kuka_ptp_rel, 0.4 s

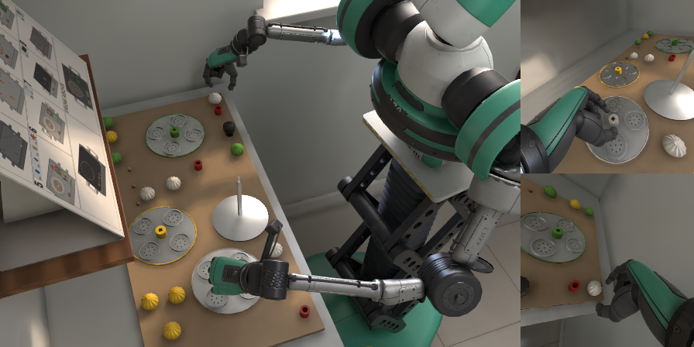R joints -37 23 45 119 30 -64 18, 259 -551 69, 0 0 -100, 78 -62 0, 27, tips 15 18 124, 15 76 125, 6 43 74, -10 40 66, -21 39 60. L joints 29 21 -32 85 60 -65 -5, 489 28 73, -25 -34 -91, -79 61 -1, 19, tips 15 -23 124, 15 -71 125, 6 -43 74, -10 -40 66, -21 -39 60. Torso joints 377. Base. Camera 718 609 1152, -29 -57 -77, -89 45 0

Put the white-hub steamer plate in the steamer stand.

R: GRIP(26.5)
L: PTP_REL {A1 0.09, A2 -0.63, A3 -0.32, A4 -1.19, A5 -0.21, A6 0.68, A7 -0.56}
L: GRIP(19.1)
